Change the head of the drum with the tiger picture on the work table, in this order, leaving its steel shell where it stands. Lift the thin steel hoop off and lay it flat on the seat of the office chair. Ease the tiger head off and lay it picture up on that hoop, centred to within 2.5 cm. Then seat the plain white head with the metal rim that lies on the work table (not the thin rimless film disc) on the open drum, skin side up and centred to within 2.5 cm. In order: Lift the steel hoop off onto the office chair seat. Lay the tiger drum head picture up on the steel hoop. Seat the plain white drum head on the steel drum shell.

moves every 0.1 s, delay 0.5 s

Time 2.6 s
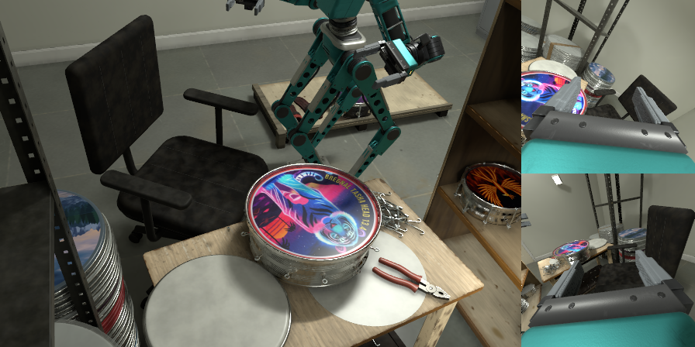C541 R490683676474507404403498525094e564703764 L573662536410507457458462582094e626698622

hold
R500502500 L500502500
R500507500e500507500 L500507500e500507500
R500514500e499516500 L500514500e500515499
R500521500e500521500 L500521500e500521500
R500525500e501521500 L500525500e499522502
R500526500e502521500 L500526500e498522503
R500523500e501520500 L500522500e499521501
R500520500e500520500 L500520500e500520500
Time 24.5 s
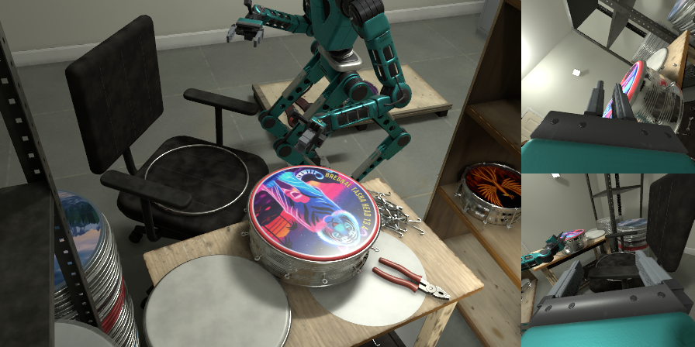C541 R490713676474507404403498525094e564734763 L538725534462477411465593491019e625727612

L509507502502497495500e504496498
L504503501501499498500
hold
L500500500
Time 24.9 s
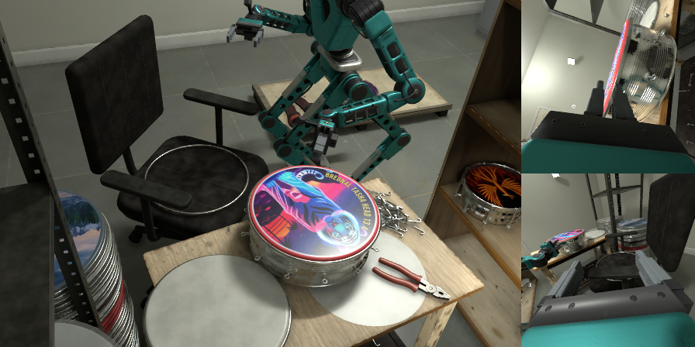C541 R490713676474507404403498525094e564734763 L551736536474494404491599496019e634720609

hold
L499500499
L498500492500500501500
L496500483501500502500
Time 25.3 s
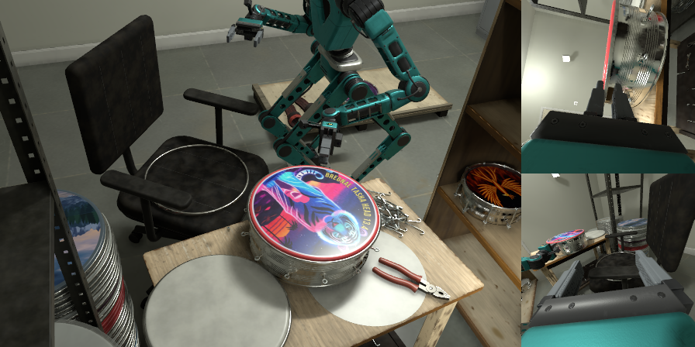C541 R490713676474507404403498525094e564734763 L555739538478500402500600500019e636718608

L494500478501500502500
L494499476500500502500
L495500480
L496500487
L498500493
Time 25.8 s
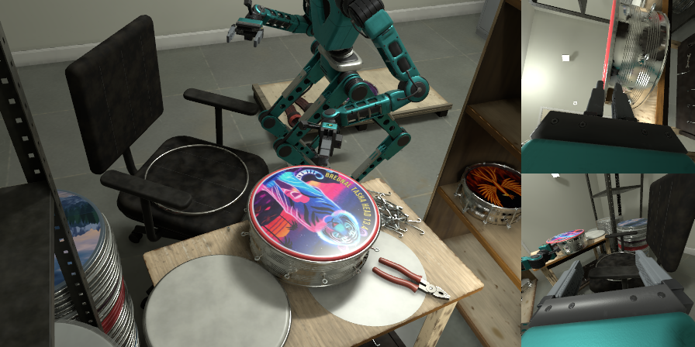C541 R490713676474507404403498525094e564734763 L555739535478500402499600500019e635718607

hold
hold
L500500499501500500481
hold
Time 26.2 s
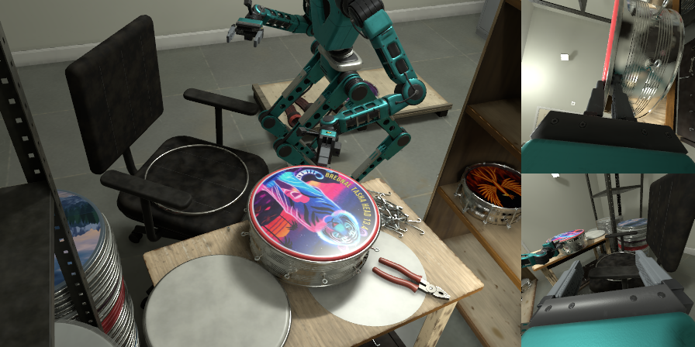C541 R490713676474507404403498525094e564734763 L552739525478500402497600500019e631719602

hold
L500502499500500500500
hold
hold
L500500500500500500500
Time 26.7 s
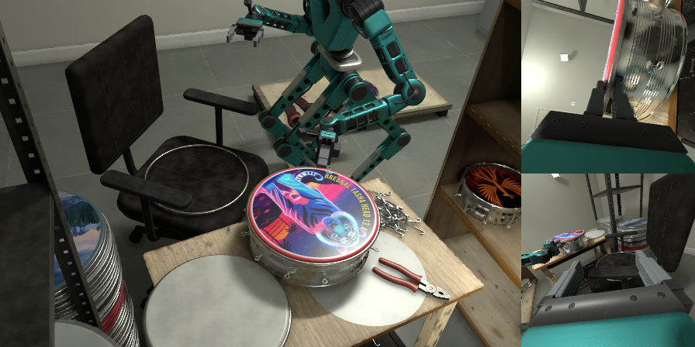C541 R490713676474507404403498525094e564734763 L552739525478500402497600501019e631719602

hold
hold
hold
L500500500500500500510
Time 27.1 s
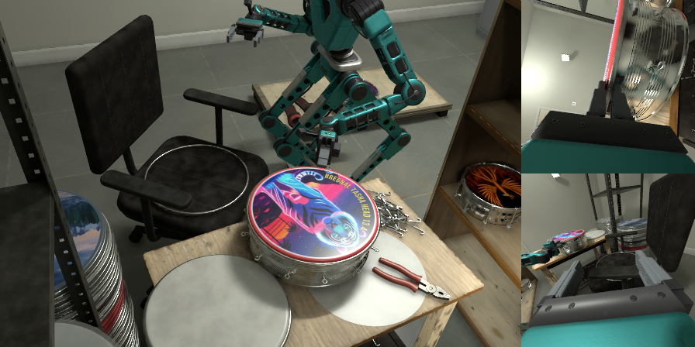C541 R490713676474507404403498525094e564734763 L552739525478499402497600500008e631719602

L500500500500500501509
L500501500501500501500
L500502500
hold
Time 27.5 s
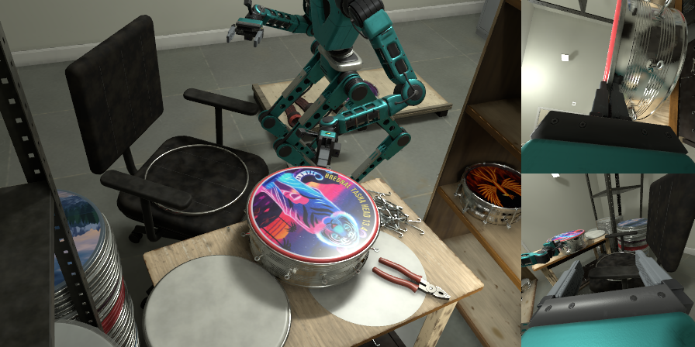C541 R490713676474507404403498525094e564734763 L552739525478499402497600500008e631719602

L500502501
L500505503500500499500
L500506502500500498500
L500504499500500498500
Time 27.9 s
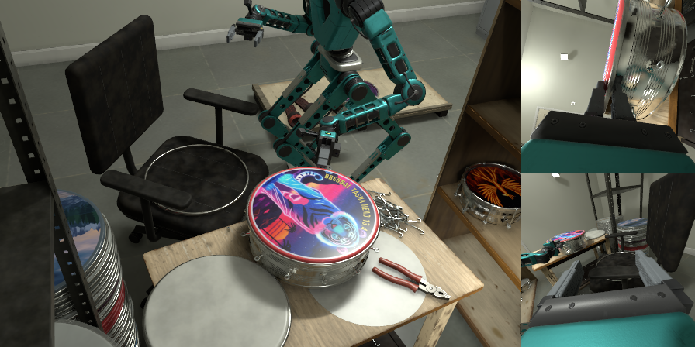C541 R490713676474507404403498525094e564734763 L552739525478500402497600501017e631719602

L500504498
hold
L500504499501500500497
L500503499501500500482
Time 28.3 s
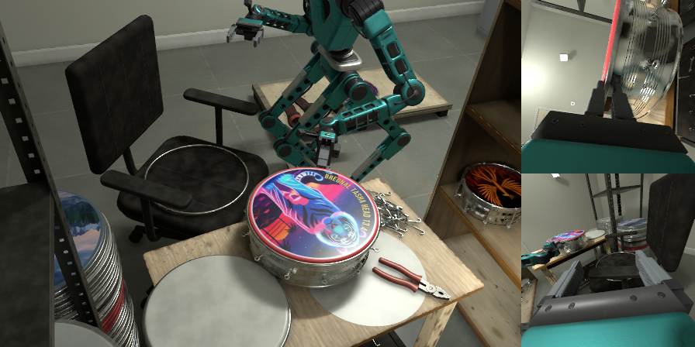C541 R490713676474507404403498525094e564734763 L552741526478500402498600501018e631719602

hold
hold
hold
hold
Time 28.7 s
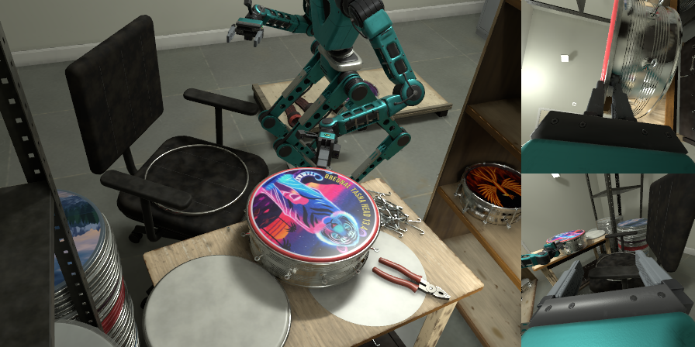C541 R490713676474507404403498525094e564734763 L552741525478500402499600500018e631719602

hold
L500502499501501500500
L500495499500501500500
L500485499499501500500
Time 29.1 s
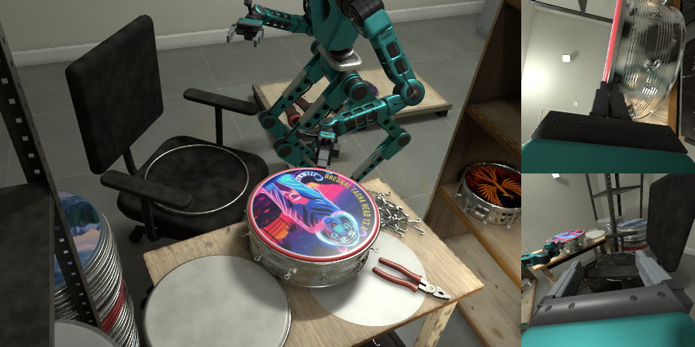C541 R490713676474507404403498525094e564734763 L552740525478498402499600499009e630719602

L499477498497501501500
L499477497497500501500
L499480497
L500488498498500500500
Le501497496
L500500500
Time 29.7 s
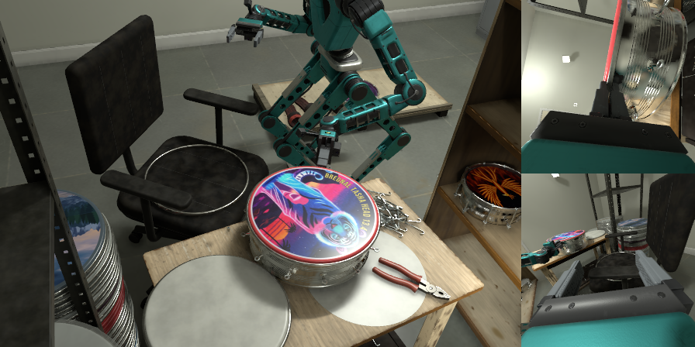C541 R490713676474507404403498525094e564734763 L552737525478499403499600499009e632718602

hold
hold
hold
hold
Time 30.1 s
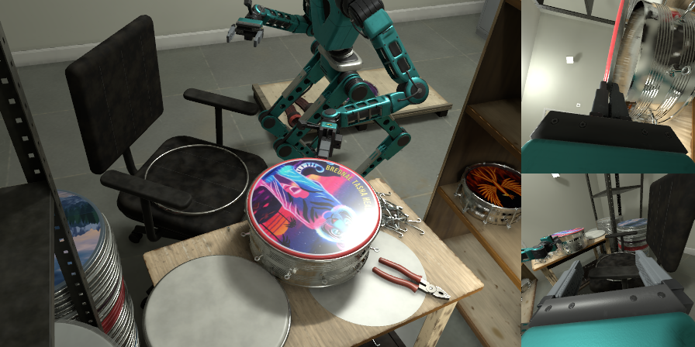C541 R490713676474507404403498525094e564734763 L552729524477496403499600496008e633717601

hold
hold
hold
hold
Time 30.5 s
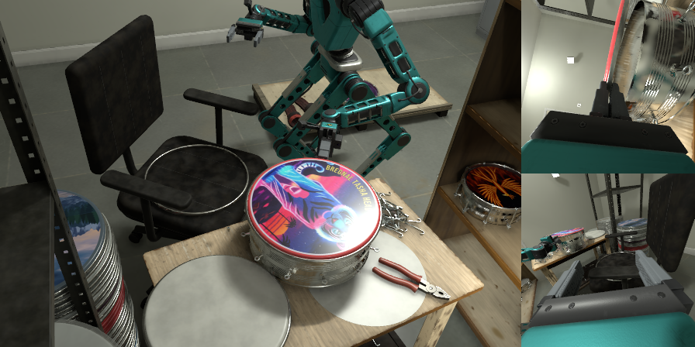C541 R490713676474507404403498525094e564734764 L552729524477496403499600496008e633716600

hold
L501506502
L501512505501499500500
L501515505
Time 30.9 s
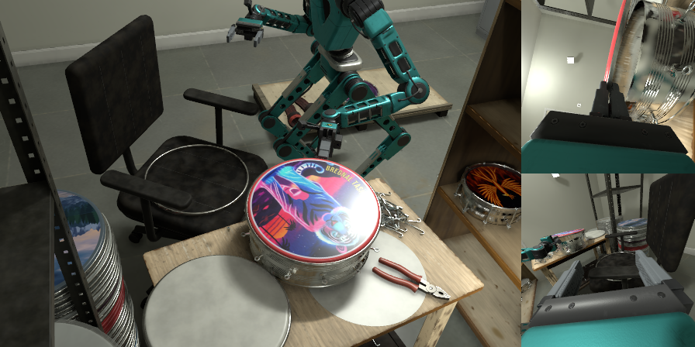C541 R490713676474507404403498525094e564734764 L552729524477496403499600496009e633716600

L501515504502500500500
L501514503502500499500
L500512503502500499500
L500511502503500500500
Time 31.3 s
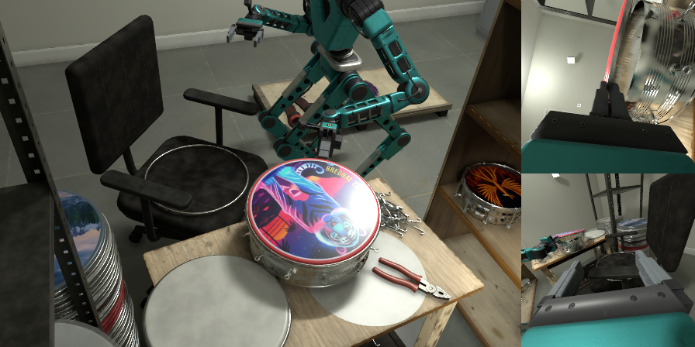C541 R490713676474507404403498525094e564734764 L552730524477495403499600495009e633716600

L500510501502500500510
L500508501
L500505501
L501502501500500500500
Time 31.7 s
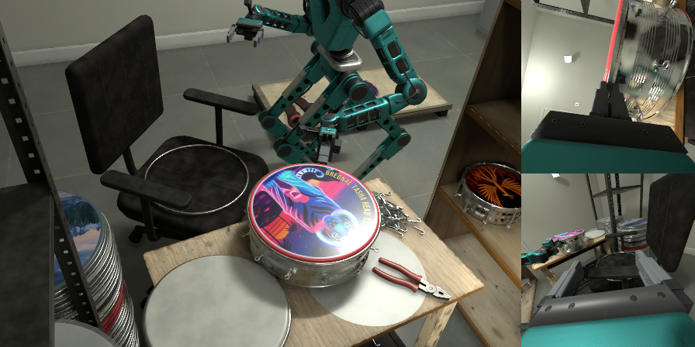C541 R490713676474507404403498525094e564734764 L553737526478498402500600498008e632719603

hold
hold
hold
hold
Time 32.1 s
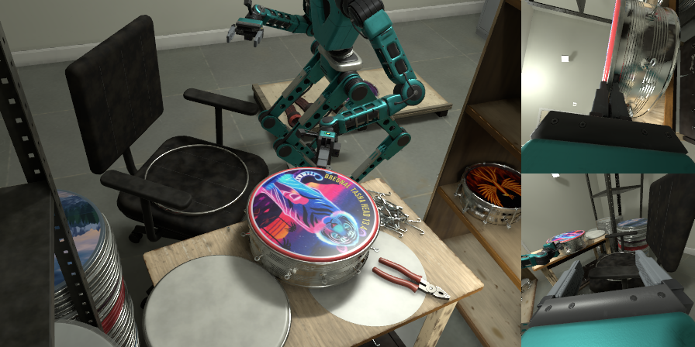C541 R490713676474507404403498525094e564734763 L552741527478500402500600500011e631719603

hold
L499500499500500500497
L499500498
L499499497
L498499495
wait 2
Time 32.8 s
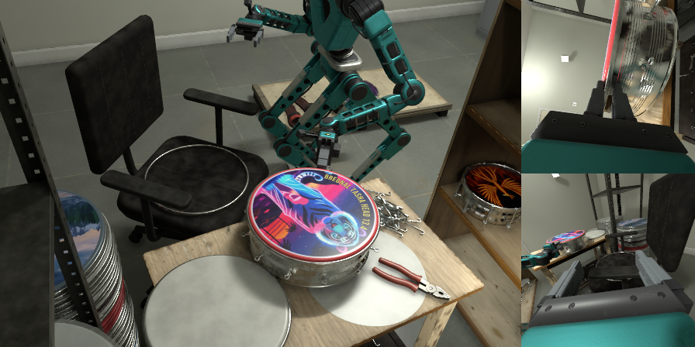C541 R490713676474507404403498525094e564734763 L553741527478500402500600500018e631720604

L500500500500500500485
hold
hold
hold
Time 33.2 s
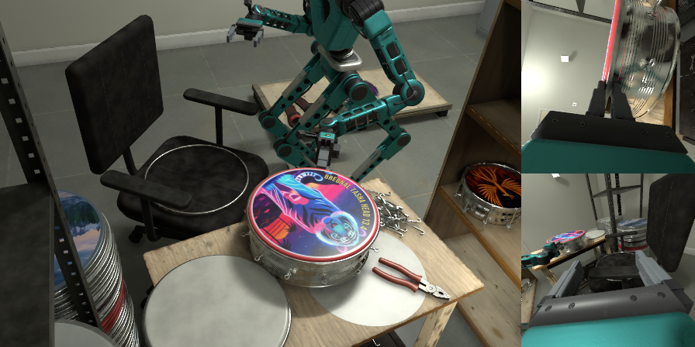C541 R490713676474507404403498525094e564734763 L552741526478500402500600500016e630720603

hold
hold
L500496500499500500500
L500490501497500500500
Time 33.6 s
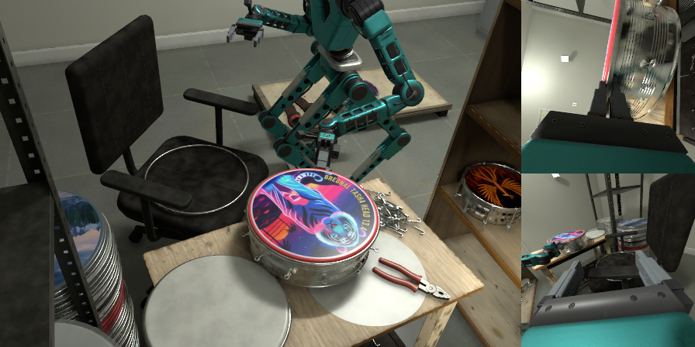C541 R490713676474507404403498525094e564734763 L552741525478499402500600499009e630720603

L500482500496500501500e503495495
L500477499496500501500
L499474498496500501500
L498474497
L498477496
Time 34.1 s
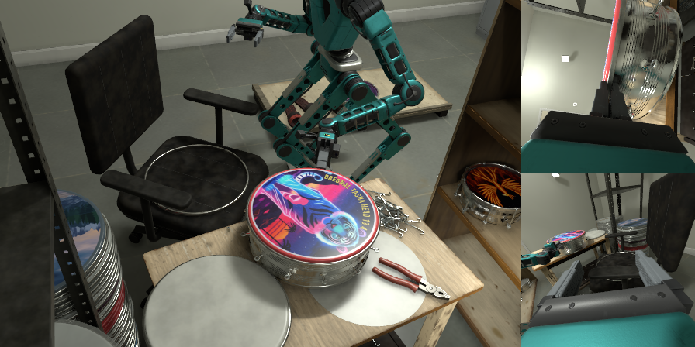C541 R490713676474507404403498525094e564734763 L552740525478499402500600499008e630720603

L499483497498500500500
L500490499
L500497500
hold
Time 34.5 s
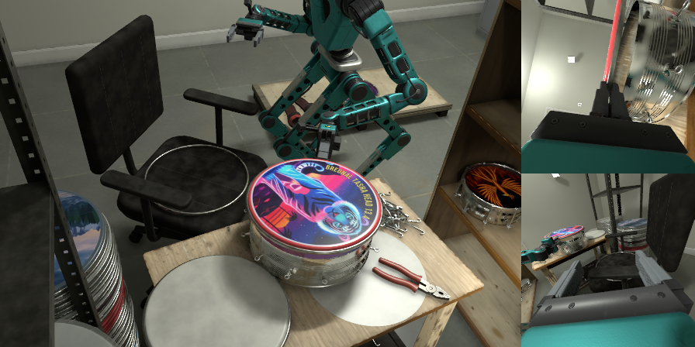C541 R490713676474507404403498525094e564734763 L552730525478495403499600495008e632717601

hold
L493495495499502502500
L486490490498504504500
L478485484496506507500e488498484
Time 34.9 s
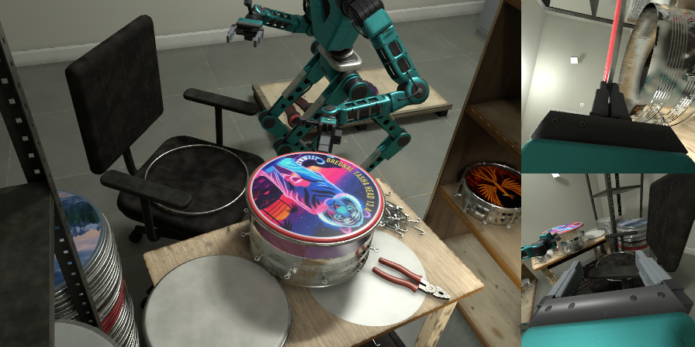C541 R490713676474507404403498525094e564734763 L551724524478493403499600493008e633716600

L473482480496508508500
L470480477496509508500
L470479477497509508500
L469480477498509507500
L470480476498510507500
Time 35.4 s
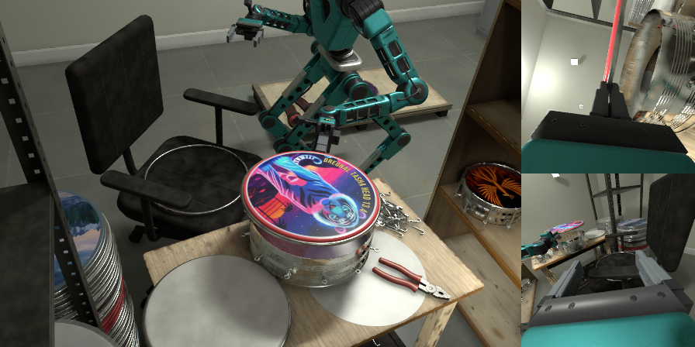C541 R490713676474507404403498525094e564734763 L548722522475492403496600493008e631716598

L471481475499510506500e480490478
L471482474501509505500
L472483472503509504500
L475484470504508503500
